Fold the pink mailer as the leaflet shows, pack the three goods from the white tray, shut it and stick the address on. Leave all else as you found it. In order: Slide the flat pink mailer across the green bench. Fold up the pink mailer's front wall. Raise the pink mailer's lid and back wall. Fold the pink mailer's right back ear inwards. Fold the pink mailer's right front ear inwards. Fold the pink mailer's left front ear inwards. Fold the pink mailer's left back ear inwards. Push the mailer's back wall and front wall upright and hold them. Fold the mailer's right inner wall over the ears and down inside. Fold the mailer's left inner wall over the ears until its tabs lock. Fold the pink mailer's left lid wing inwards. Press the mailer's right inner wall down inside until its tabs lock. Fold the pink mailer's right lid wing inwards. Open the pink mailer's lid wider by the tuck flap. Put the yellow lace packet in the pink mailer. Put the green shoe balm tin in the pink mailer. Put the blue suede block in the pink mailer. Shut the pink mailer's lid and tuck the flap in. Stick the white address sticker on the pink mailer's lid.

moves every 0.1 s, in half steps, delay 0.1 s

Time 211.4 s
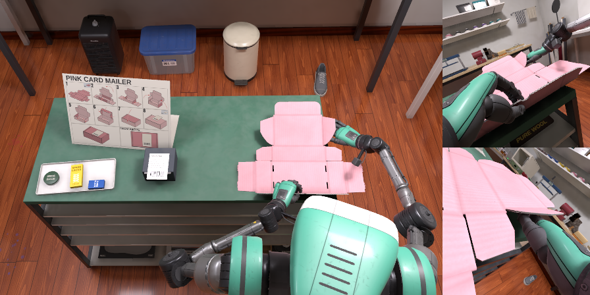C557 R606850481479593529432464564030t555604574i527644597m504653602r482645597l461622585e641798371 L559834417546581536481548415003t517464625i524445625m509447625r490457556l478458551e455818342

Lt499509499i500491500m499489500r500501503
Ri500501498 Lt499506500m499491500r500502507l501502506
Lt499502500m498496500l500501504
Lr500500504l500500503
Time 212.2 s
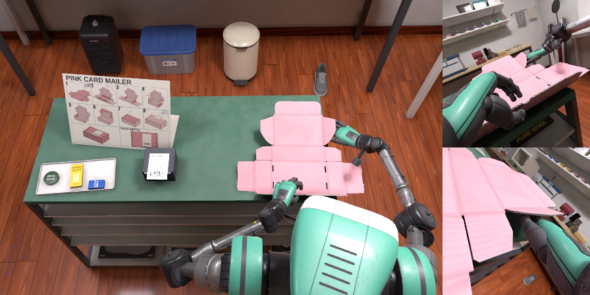C557 R606850481479593529432464564029t556604574i526641600m504653602r482645597l461622585e641798371 L559832416546581536481548415026t515473624i524432625m507432625r490459565l478460558e454817342

L501438476498502502500t500508500i500493500m500493500e491482523
L503448488495508509500t500511500i500489500m500489500
Rt499500500 L504464500492516519500t500516500i500484500m500484500r500501500l500501501
L505480509489522525500
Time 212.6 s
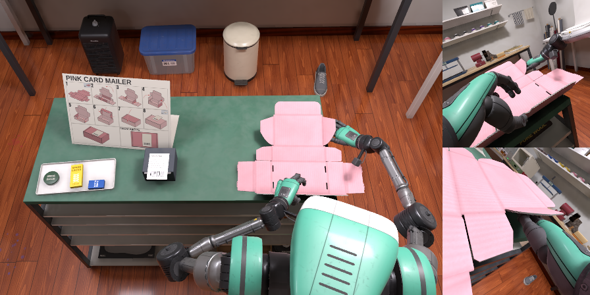C557 R606850480479593529432464564029t556604574i526641600m504653602r482645597l461622585e641798371 L559822412544584533476546414048t515485624i524421625m507421625r490459566l479460559e453814347

L507484513489524529500
L508484517487524529500
Rt499501500 L508484517487524529500
L510486517487524529500
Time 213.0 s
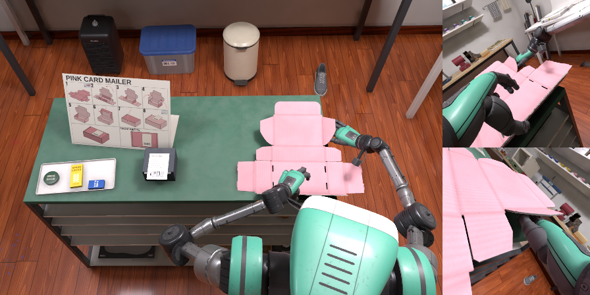C557 R606850481479593529432464564029t555604574i526641600m504653602r482645597l461622585e641798371 L560819415531593519454532417067t515494624i524412625m507412625r490460566l478461560e455808359

L510488519489524529500
Rt500500499 L512488519489524529500
Rt501500499 L512490517487524527500
L516492516489524525500t500504500i500496500m500496500
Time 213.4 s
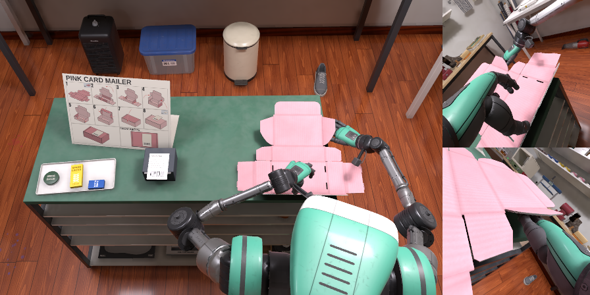C557 R606850481479593529432465564028t554605574i526641600m504653602r482645597l461622585e641798371 L562816418513599507436514425067t515494624i524412625m507412625r490460566l478461560e462802371

L519494514491528523500t500507500i500493500m500493500
L520498514494532517500
L520500514497534508500
Rt501500500 L523504513500536502500
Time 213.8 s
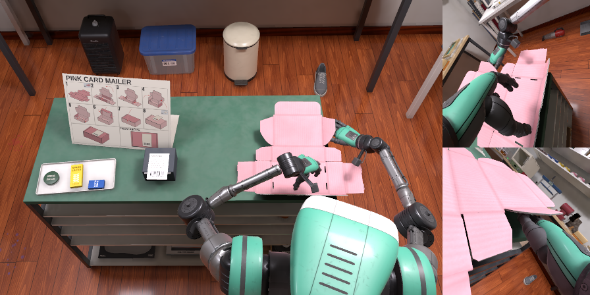C557 R606850481479593529432464564028t555604574i526641600m504653602r482645597l461622585e641798371 L565816420499600500421499439080t515501624i524406625m507406625r490460566l478461560e470798380

L527508511500538502500
Rt500499501 L529510511500540502500
Rt501499501 L531510514498540502500
Rt500500501 L529512511498538502500
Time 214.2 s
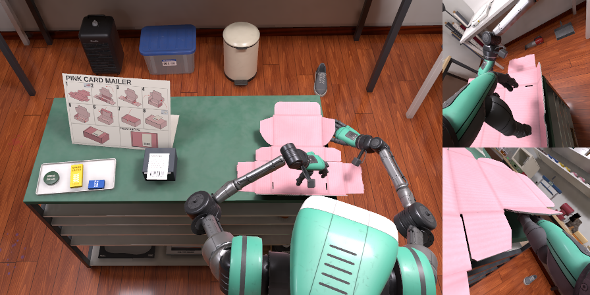C557 R606850481479593529432464564029t556604574i526641600m504653602r482645597l461622585e641798371 L571817423498600500407498463081t515501624i524405625m507405625r490460566l478461560e475797383

L525512509500538500500
L523522509500536500500
L523534509500532502500
Rt500500499 L521556506500522502500
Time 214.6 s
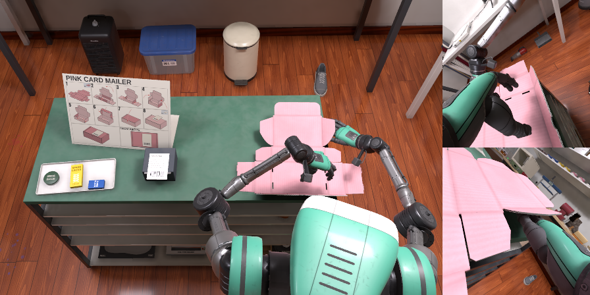C557 R606850481479593529432464564029t556603575i526641600m504653602r482645597l461622585e641798371 L576821425497600499401497489081t515501624i524405625m507405625r490460566l478461560e482797386

Rt500501499 L512584503
L504586500
L498560498
Rt499500500 L498530498e494506495
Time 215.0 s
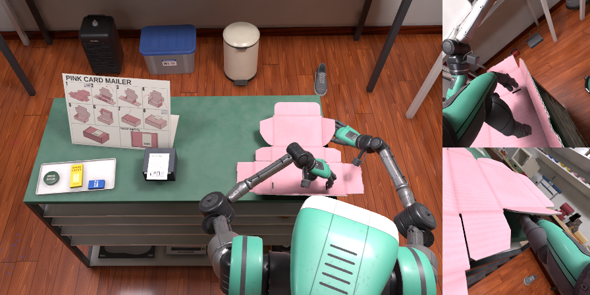C557 R606850481479593529432464564029t556604574i526641600m504653602r482645597l461622585e641798371 L578836426496600499400496495081t515501624i524405625m507405625r490460566l478461560e486801384

Rt499500500 L498524500
L500524500
Rt499500500 L500524500
Rt499501500 L500524498m500499501
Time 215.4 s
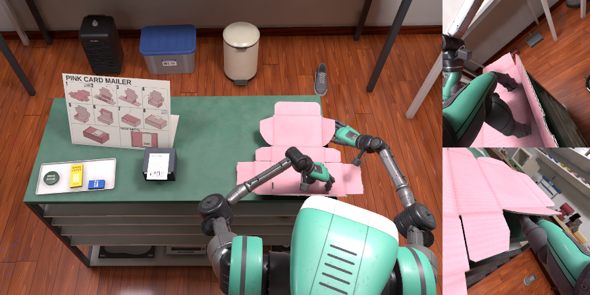C557 R606850481479593529432464564029t555604574i526641600m504653602r482645597l461622585e641798371 L579841426497600500400497495081t515501624i524405625m507406625r490460566l478461560e485803383

L498530498
Rt499501499 L498534500i500499500
Rt500500499 Li500498500m500497500
Rt501500499
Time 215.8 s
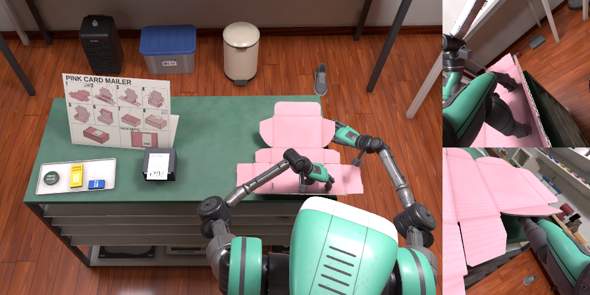C557 R605849480479593530432465564028t554604575i526641600m504653602r482645597l461622585e641798371 L579842426501600501400501495080t515502624i524406625m507406625r490460566l478461560e485804382

L498530498i499498501
Rt501501499 Li499497501m499496500
R500500502500500502500t501501498
R492496497497500506500t502500498
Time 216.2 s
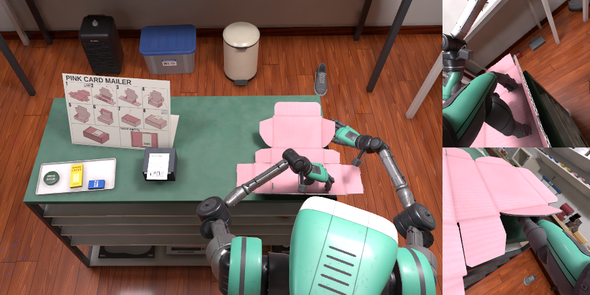C557 R605850480479593529432465564028t555604575i526641600m504653602r482645597l461622585e641798371 L579842426502600500400502495081t515502624i524406626m506405625r490460566l478461560e484804382

R485494494495498507500
R479490492495494507500 Lm500496500
R475486489495488507500t502500499 Li500496499
R478480483497482506500t501500499
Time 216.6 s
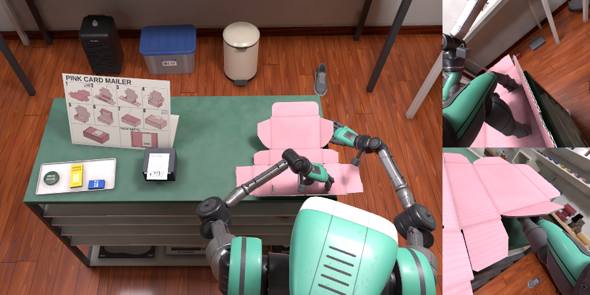C557 R601848478474593527432463564028t553605574i526641600m504653602r482645597l461622585e641799371 L578842426502600500400502495081t515502624i523406626m506406625r490460566l478461560e484804382

R480476480500474504500 Li500496499
R486476466500466500500t504499499e512488501
R491478453500462500500t505499500e519488496 Lt498500501i500496500m500494501
R497488453500468500500t507498500 Lm500493501
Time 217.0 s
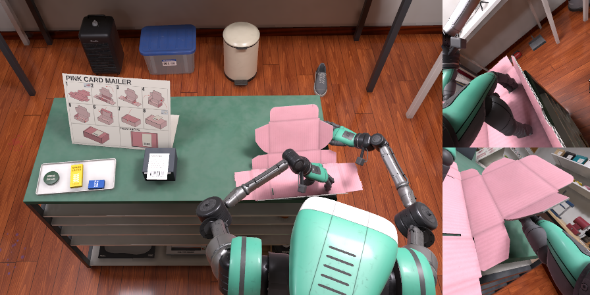C557 R597843472469593520422463550027t550606574i526641600m504653602r482645597l461622585e642797372 L578842426501600500400501495081t516502624i523405625m506407625r490460566l478461560e484804382

R496498463500474500500
R495506471498476500500t510496500 Lt499500500m500492500
R495506473500476500500 Lt500499500i500499500m500498500
R495514469500476500500 Lt500493501i500503500m500502500r500499498l501499498
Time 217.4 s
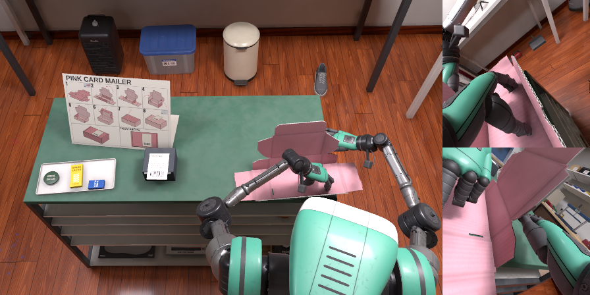C557 R596842464465593514414462535028t553605574i526641600m504653602r482645597l461622585e644797371 L578842426501600500400501495081t515502625i524405626m506406625r490460566l478461560e484804382

R498524466500476500500 Lt500486501i500506501m500506500r500500497
R497534472500480500500 Li500506501l501499497
R499538478500486500500 Lt501488501m500503500r500500497
R497540477500488500500t505497501 Lt501494500i500504500m500503499r500500497l500500498
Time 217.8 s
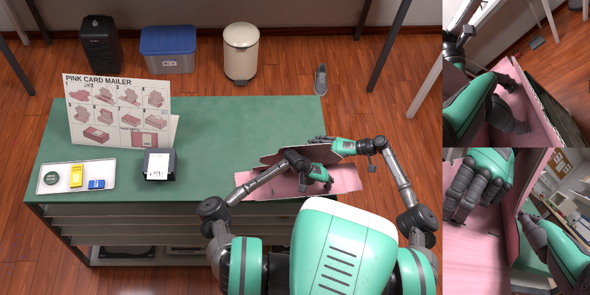C557 R595846458463593508410462522028t554605573i526641600m504653602r482645597l461622585e643798371 L579842426501600500400501495074t515497625i524406626m506411626r490460563l479460557e485804382

R499536476502490498500t508496502 Lt501498500i500502500m500501500r500500497l500500498
R501534478511498495500 Lt501500500i500501500m500499500r500500497l500500498
R504530484517508494500t509495503 Lt500501500r500499498l500499498
R504510502506510497500t509494503 Li500499500m500495500r500498500l500499500
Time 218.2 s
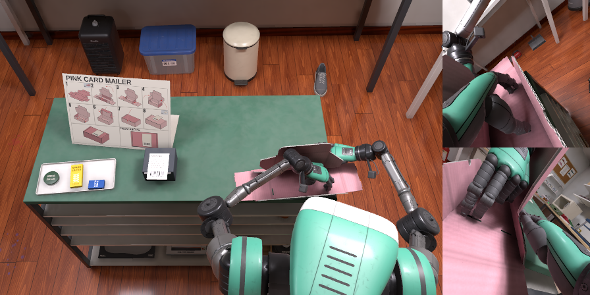C557 R594850453463592510409462518027t553606572i526641600m504653602r482645597l461622585e643801368 L579842426501600500400501495073t515497625i524407625m506411625r490460560l479460554e485804382

R503490523494508499500t509494504 Lt500502499m500495500r500499501l500500501
R505482545492514501500t507494504 Lr500500503l500501502
R510486555498524500500t508495503 Lt501503499l501501502
R513498562502534498500 Lm500497500r500500503l501501502
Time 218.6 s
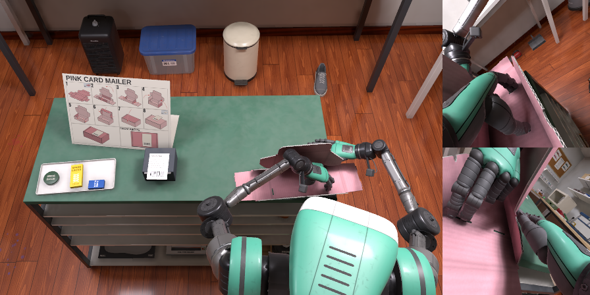C557 R595848458464593510412462527032t559601576i526641600m504653602r482645597l461622585e644800368 L579842426501600500400501495075t515497625i524406625m507408625r490459561l478460555e485804382

R515510560502536498500t500500501e495496506
R509512541502526500500t497501500e498496504 Lt500502500l500500502
Rt499500499e502500500 Lr500500501
R503502508t498501499 Li500499500
